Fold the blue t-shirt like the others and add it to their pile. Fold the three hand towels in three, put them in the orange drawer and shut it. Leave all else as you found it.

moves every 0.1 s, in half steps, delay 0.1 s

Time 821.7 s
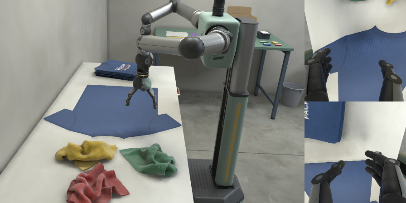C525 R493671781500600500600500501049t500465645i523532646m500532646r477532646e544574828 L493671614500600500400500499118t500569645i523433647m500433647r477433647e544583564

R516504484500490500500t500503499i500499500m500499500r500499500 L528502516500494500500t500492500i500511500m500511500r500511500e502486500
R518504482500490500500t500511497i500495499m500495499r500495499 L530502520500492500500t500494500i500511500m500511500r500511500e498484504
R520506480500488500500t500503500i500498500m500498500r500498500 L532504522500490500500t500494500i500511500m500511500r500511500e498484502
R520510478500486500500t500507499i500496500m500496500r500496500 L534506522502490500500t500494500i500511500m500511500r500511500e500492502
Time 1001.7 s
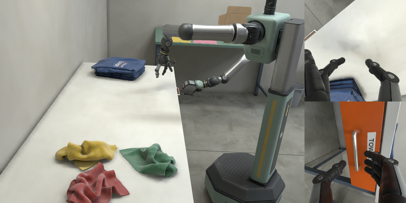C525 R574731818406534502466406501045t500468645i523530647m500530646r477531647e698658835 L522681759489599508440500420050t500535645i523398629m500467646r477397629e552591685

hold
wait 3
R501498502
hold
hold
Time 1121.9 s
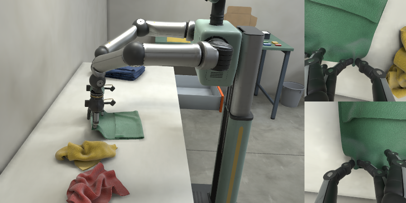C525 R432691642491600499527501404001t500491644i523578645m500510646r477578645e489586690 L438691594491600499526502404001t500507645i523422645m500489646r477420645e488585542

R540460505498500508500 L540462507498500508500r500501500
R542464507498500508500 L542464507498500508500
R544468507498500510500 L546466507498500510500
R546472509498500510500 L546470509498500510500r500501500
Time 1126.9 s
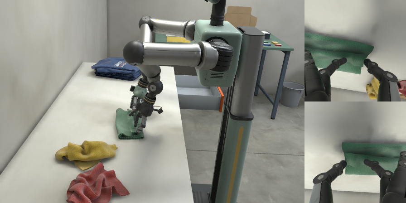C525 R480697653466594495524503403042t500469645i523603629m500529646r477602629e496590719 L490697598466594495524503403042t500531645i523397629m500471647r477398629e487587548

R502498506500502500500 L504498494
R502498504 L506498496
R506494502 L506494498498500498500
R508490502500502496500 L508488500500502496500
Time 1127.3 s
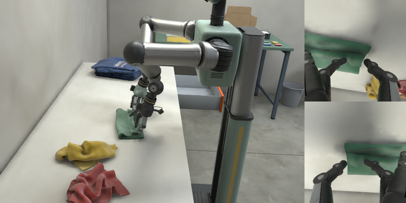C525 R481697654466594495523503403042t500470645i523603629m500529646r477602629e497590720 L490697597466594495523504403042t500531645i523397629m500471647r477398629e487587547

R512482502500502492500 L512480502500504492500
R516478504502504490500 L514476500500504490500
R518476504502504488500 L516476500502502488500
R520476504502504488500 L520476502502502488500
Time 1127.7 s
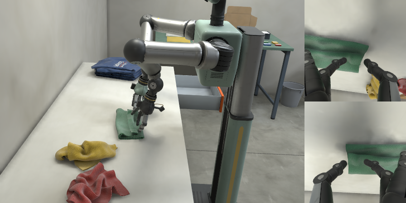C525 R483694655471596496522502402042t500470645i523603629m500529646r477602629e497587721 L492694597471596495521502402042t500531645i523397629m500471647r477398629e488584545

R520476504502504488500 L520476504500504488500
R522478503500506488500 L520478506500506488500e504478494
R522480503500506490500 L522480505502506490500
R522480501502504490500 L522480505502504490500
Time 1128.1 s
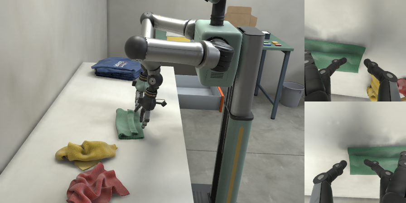C525 R487689656480598497518501402042t500470645i523603629m500529646r477602629e498583722 L496689598480598497518501402042t500531645i523397629m500471647r477398629e489579542

R518484500502504492500 L520484504500504492500
R514488498500504494500 L514488502500504494500
R510494500500502496500 L508494502
hold
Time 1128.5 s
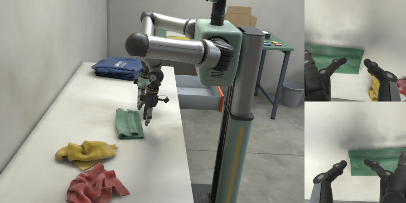C525 R491686656486599498515500401042t500470645i523603629m500529646r477602629e498581722 L500686599486599498515500401042t500531645i523397629m500471647r477398629e489577541

R502498500
hold
Rt500501500m500499500 Lt500498500m500502500
R498498500500496500500t500505500m500496500 L500498498500504498500t500495500m500505500
R494498498500490498500 L496498498500508498500
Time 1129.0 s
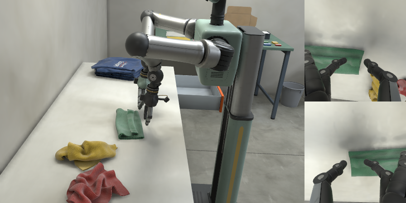C525 R491686656486599498515500401042t500470645i523603629m500529646r477602629e498581722 L500686599486599498515500401042t500531645i523397629m500471647r477398629e489577541

R490496498502486496500t500501500m500499500 L490496498500514496500t500497499m500505499
R486496498502480496500t500506499i500498502m500490498r500498501 L486496496500520496500t500490497i500503502m500516495r500501502
R482494496502474494500t500501500i500501500m500499500r500500499 L480496494500524494500t500499500i500501500m500502500r500499500
R478494497502472494500t500503499i500499500m500496499r500501500e500488496 L478496495500530494500t500494499i500501501m500508498r500502502
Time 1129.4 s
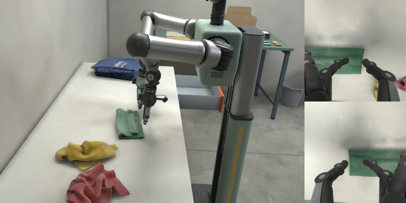C525 R488685656490599498528501404031t500474644i523602630m500523646r477601630e499580722 L497685598489599499502499400024t500524644i523399631m500482644r477397629e491576537

R474494495502468494500t500499500i500500499m500502501 L476496497500534492500t500503502i500496496m500492503r500501500
R474496495502466492500i500501499 L476496497500534492500t500502501i500496496r500501500
R474496495502464492500t500499501i500502498 L474496497500534492500i500496496m500493502r500498499e506488486
R474498495504464492500 L474498497500536492500
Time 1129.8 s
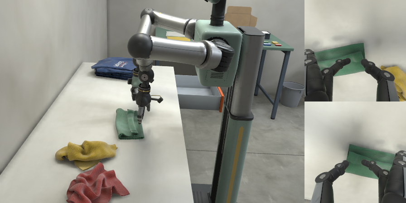C525 R483685655495600497548500412031t500475644i523599632m500523646r477603629e498579721 L493685598494600501481500402027t500524645i523400632m500479646r477399630e492576533

R474498493504464492500i500504496 L474496499500536492500i500496496
R474498491502464492500i500504496 L474498499500536490500
R476498489502464492500i500503498 L472498499500536490500
R476498489502466494500 L474498501500536492500
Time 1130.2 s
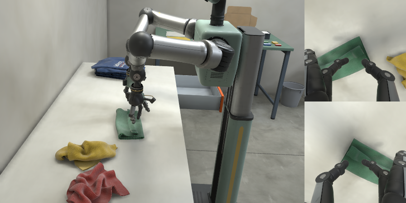C525 R477685653503600499572497431032t500474645i523599632m500524646r477602629e495577714 L486684597502600501452502412031t500525645i523401632m500476647r477397629e493574533

R476500489500464494500i500504497 L474500501502536494500
R476502489498464494500i500502498 L474502501504536496500i500496496
R476504489498464494500e489498464 L474506501504536496500
R476508487498464494500e489496462 L472508503506536494500
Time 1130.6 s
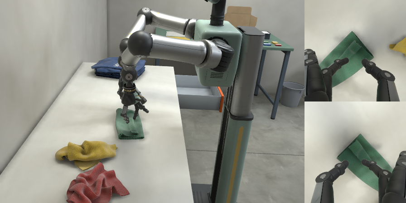C525 R471685651508600500588493453032t500474645i523602630m500524646r477602629e493576707 L480685598507600502430507429031t500525645i523401633m500476647r477397629e492574535

R476510487496464494500i500502498 L472512505506536494500
R476514487496464494500 L474514505504536496500i500496496
R476516487496464494500 L474516507504536496500e489502532
R478518487496466494500 L472516507506534496500
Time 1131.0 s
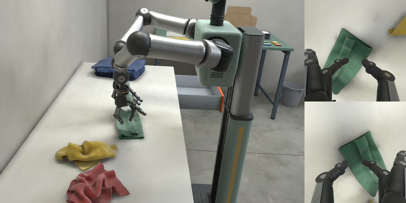C525 R466687648512599501596488476032t500474645i523600631m500524646r477602629e491577701 L474688598512599503416512448031t500525645i523402633m500476647r477397629e491575538

R478518487496468494500 L472518507506534496500
R480518486498470494500 L476518507504532496500i500496496
R484516486498472496500 L480516506504526496500e491520524
R488512490498478498500 L484512504504520498500e492530516
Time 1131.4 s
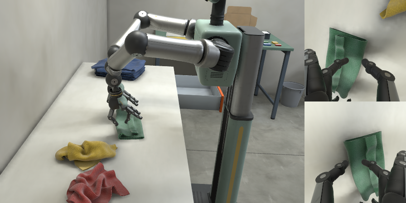C525 R461692645517599502599483500032t500474645i523600631m500524646r477602629e489579692 L468692600517599503406517472031t500525645i523402633m500476647r477397629e489576545

R492508492498484498500e496522480 L490510502502516498500
R494506494498488498500e496524488 L494506504502512500500i500496496
hold
L500500502500502500500
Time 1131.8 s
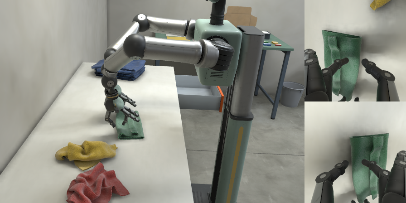C525 R458694643519598503597481514032t500474645i523600631m500524646r477602629e489583688 L465694601519598503403519484031t500525645i523402633m500476647r477397629e488580547

hold
L502498500i500496496
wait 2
R504500502
Li500496496
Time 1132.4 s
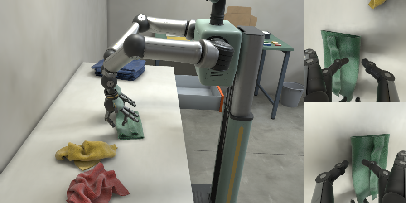C525 R458694643519598503597481515032t500474645i523600631m500524646r477602629e489583687 L465695601519598503403519485031t500525645i523402634m500476647r477397629e487580548

hold
R502498502
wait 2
R506502502 L504502500i500496497
R510506502 L506508500
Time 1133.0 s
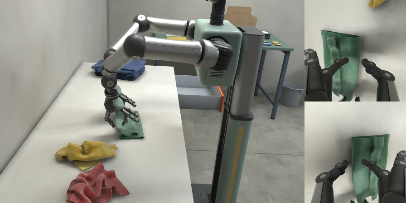C525 R458695643519598503597481515032t500474645i523600631m500524646r477602629e489583688 L465695601519598503403519485031t500525645i523403634m500476647r477397629e487580548

R512512502 L508514502
R512516502 L508518502i500496496
R510518502 L508520502
R508520502 L506520500i500496497
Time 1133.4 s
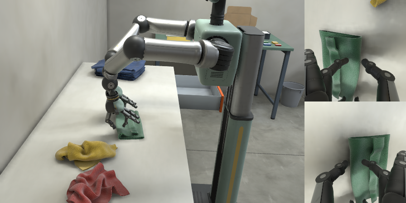C525 R460697644519598503597481515032t500474645i523600631m500524646r477602629e489585689 L466697601519598503403519485031t500525645i523400632m500476647r477397629e487582548

R506520502 L504520500
R504518500 L504520500
R502514500 L504516500i500499499
R502512500 L502510500
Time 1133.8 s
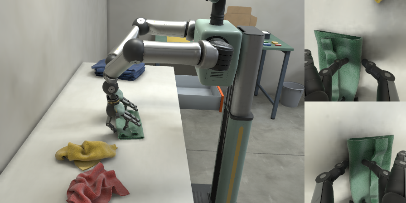C525 R461702644519598503597481515032t500474645i523600631m500524646r477602629e488588688 L466702601519598503403519485031t500525645i523398629m500476647r477397629e487585549

hold
hold
L502500500
hold
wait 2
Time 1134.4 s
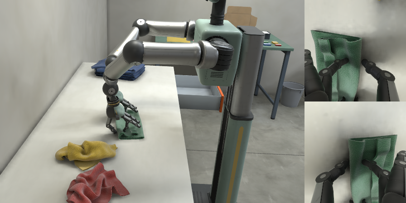C525 R461703644519598503597481515032t500475645i523600631m500524646r477602629e488589688 L466704601519598503403519485031t500525645i523398629m500476647r477397629e487586549

Rt500499500
Rm500501501
R504500502t500503500i500502498m500497500 L504500500t500497500m500504500
R506502502t500505500m500495500 L506500502t500496500m500505500
R508502502m500495500 L506500502t500496500m500505500
Rt500505500m500495500 L506500500t500496500m500505500
R506502502t500505500m500495500 L506500500t500496500m500506500
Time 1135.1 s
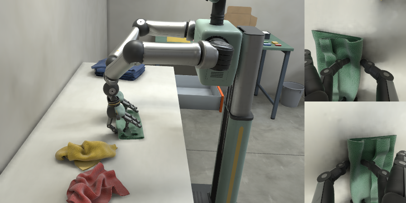C525 R462703644519598503597481515024t500479645i523600632m500520647r477602629e488589688 L467704601519598503403519485024t500521645i523398629m500480647r477397629e487586549

R506502502t500505500m500495500 L506500502t500496500m500506500
R506502502t500505500m500495500 Lt500496500m500506499
R506502502t500505500m500494500 L506502500t500495500m500507499
R508502502t500505500 L506502500
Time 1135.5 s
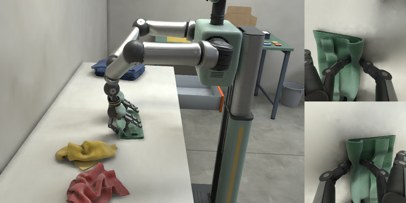C525 R462704644519598503597481515017t500483645i523600632m500518647r477602629e488589689 L468704601519598503403519485017t500518645i523398629m500483647r477397629e487586549

R508502502t500506500m500494500 L506502502t500495500
R508504502t500506500m500494500 L506502502t500495500m500501499
Rt500507499m500499499 L508504502t500494500
R506504502t500507497m500490496r500499501 Lt500495498m500510497r500501501
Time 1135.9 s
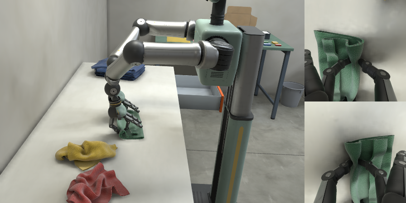C525 R463703644519598503597481515011t500486646i523600632m500515647r477602629e488589689 L469704602519598503403519485014t500515646i523398629m500483647r477397629e487586548

Rt500517492i500499500m500475488r500496504 Lt500486493i500504504m500525489r500505504
Rt500525486i500497503m500463479r500494505 Lt500477487i500506505m500538479r500506505
Rt500526485i500494504m500461476r500494505 Lt500476486i500506505m500538476r500506505
Ri500495504m500463477r500494505 Li500506505m500535478r500506505
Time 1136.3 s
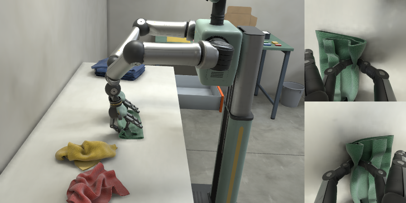C525 R464704644519598503597481515005t500489644i523596635m500511645r477598633e488589689 L469704602519598503403519485004t500511644i523402633m500490645r477402633e487587548

Ri500494504r500494505 Li500506505r500506505
Ri500493504r500493505 Li500507505r500507505
Ri500495503 Lr500507505
Ri500494503 Lr500504503
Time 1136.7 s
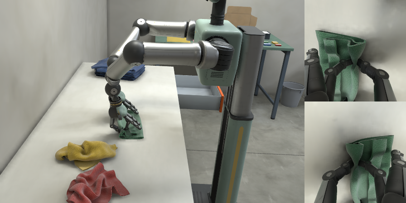C525 R464704644519598503597481515005t500489644i523588640m500511645r477591639e488589689 L469704602519598503403519485003t500511643i523409638m500490645r477409638e487587548

Ri500493504r500496503 Li500504502r500504503
Rr500495503 Li500505503r500502501
Ri500494503 Li500505503r500501500
Rr500499500 Li500505503r500499499
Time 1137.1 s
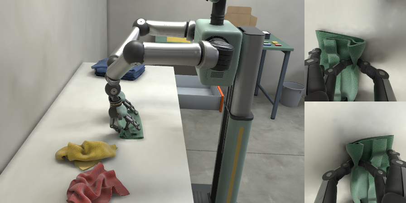C525 R464704644519598503597481515005t500489644i523582644m500511645r477586642e488589689 L469704602519598503403519485003t500511643i523414641m500490645r477414642e487587548

R504500502r500499500 L504498500
R506494502500500502500i500498501r500498501 L506494500500500502500
R508488502500500504500r500496502 L508488500498500504500
R512480504500500506500r500496502 L512480502498500506500
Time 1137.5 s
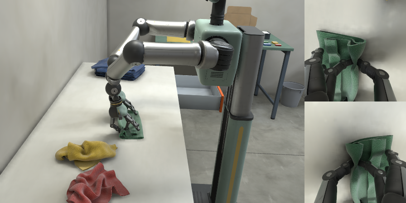C525 R464703644518598503597482515004t500489644i523578645m500511645r477583643e489588691 L470703602518598503403518485003t500511643i523418644m500490645r477416643e487585548

R514472504500502506500 L514472502500500506500
R516466504500502506500r500497501 L516466502500502506500
R516462504500500508500 L516462502498502508500
R514458502498500508500r500498501 L514458504498500508500
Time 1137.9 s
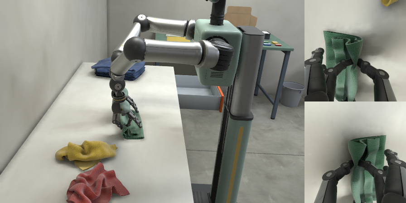C525 R467696645513599503598487514004t500489644i523578645m500511645r477579645e490582696 L473696602513599502402513486003t500511643i523418644m500491645r477416643e488581544

R512458502498502508500r500498501 L512456504498500508500
R508458502498502510500 L508456502498502510500
R506456502498502512500r500499500 L506456500498504510500
R504454500498504512500 L506454500498504512500e510464498
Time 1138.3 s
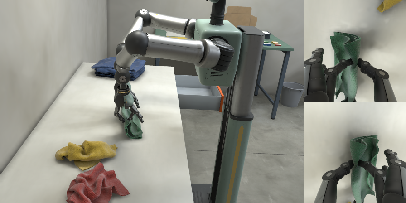C525 R468688645506600501599494514004t500489644i523578645m500511645r477578645e491578700 L474688602507600501401507487003t500511643i523418644m500491644r477416643e489576542

R504454500498504514500e510466514 L504454500498502514500e512460498
R504454500500504514500 L504452500498502514500e510466500
R504454500498504514500 L504452502498504514500
R504458500498504514500 L504458500498504514500
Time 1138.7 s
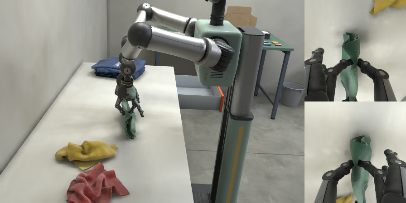C525 R469678645496600500599504511004t500489644i523578645m500510645r477577645e494570704 L474678602496600500401496489003t500511643i523418644m500491644r477416643e492567541

R502460500498504514500 L502460502498504516500
R504466500498504514500 L502464502496504514500
R504468502498504514500 L502468500498506514500
R504470502500506514500 L500470502498506514500
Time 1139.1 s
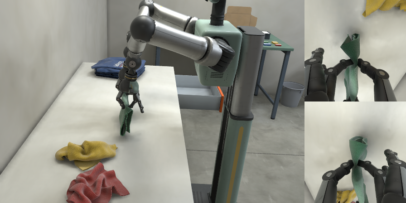C525 R469670645484599499598516507004t500489644i523578645m500510645r477577645e497564709 L474669602484599499402484493003t500511643i523418644m500491644r477416643e495560540

R504472502500508514500 L496472504498506514500
R506474504500508514500 L494472504498508514500
R506476506498506514500 L492476504500508514500
R506480506498506512500 L490478506500506512500
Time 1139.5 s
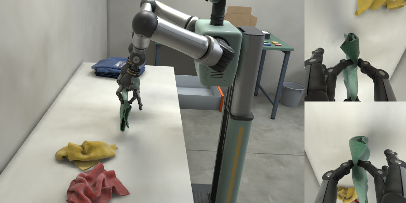C525 R469665646475597500597525503004t500489644i523578645m500510645r477578645e498561709 L472664603475597500403475498003t500511644i523418644m500491644r477416643e496557540

R506484506500506510500 L490484506498504510500
R504486506500504510500 L490488504498504510500
R504490504500504508500 L494490502500504508500
R504494504500504506500 L496492502500504506500
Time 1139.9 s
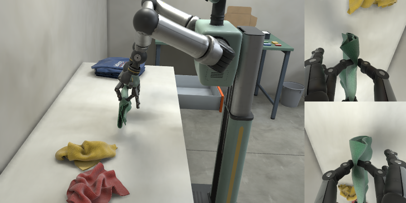C525 R469661647467594501594533498004t500489644i523578645m500510644r477578645e500558710 L470661604467595500405467501002t500512644i523418644m500491644r477416643e497554541

R506496502 L498496502500502504500
hold
R502498500500500502500
hold
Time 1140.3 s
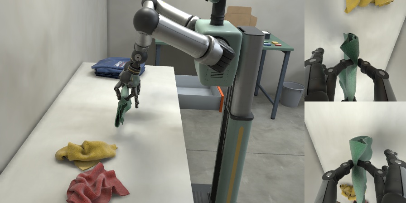C525 R470661647466594501594534498004t500489644i523578645m500510644r477578645e500558710 L469661605466594501406466502002t500512644i523418644m500491644r477416643e497554541

R502498500
hold
hold
hold
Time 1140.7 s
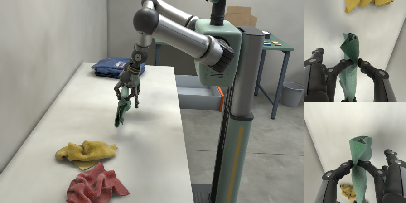C525 R470661647466594501594534498004t500489644i523578645m500510644r477578645e500558710 L469661605466594501406466502002t500512644i523418644m500491644r477416643e497554541

hold
hold
hold
hold
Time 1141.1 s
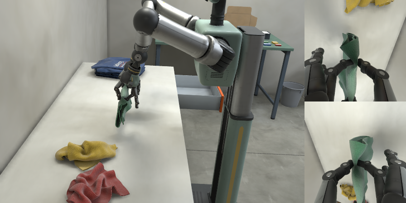C525 R470661647466594501594534498004t500489644i523578645m500510644r477578645e500558710 L469661605466594501406466502002t500512644i523418644m500491644r477416643e497554541

hold
hold
hold
hold
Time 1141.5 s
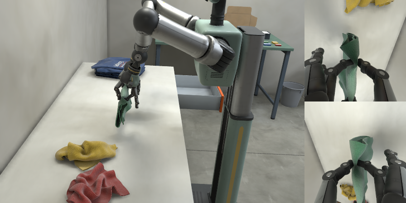C525 R470661647466594501594534498004t500489644i523578645m500510644r477578645e500558710 L469661605466594501406466502002t500512644i523418644m500491644r477416643e497554541

hold
B499498500
B496494500
B493489500
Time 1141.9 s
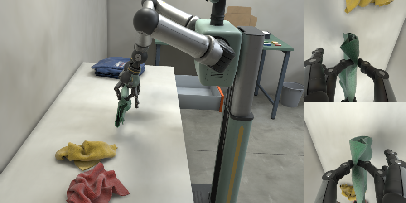C525 R470661648466594501594534498004t500489644i523578645m500510644r477578645e500558711 L469661605466594501406466502002t500512644i523418644m500491644r477416643e497554542

B491484500
B488480500
B485476499
B483472499
